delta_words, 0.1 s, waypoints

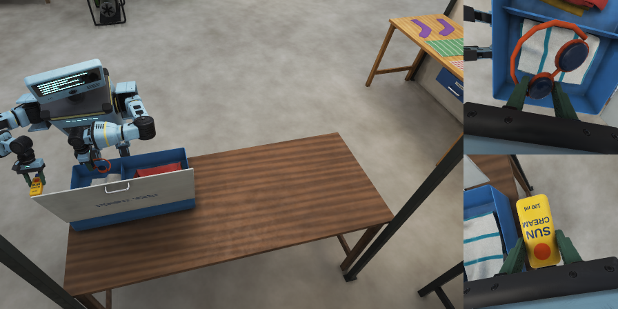R -920 1259 893, 9 92 -37, -97 0 -23, 50. L -691 1257 1009, 0 100 0, 22 0 -97, 39. Base. Camera 1488, 2 75 66, 100 -3 0

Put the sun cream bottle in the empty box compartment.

R right 1 up 1 near 1 tipaway 0 close 4 L down 30 tipaway 0 close 3
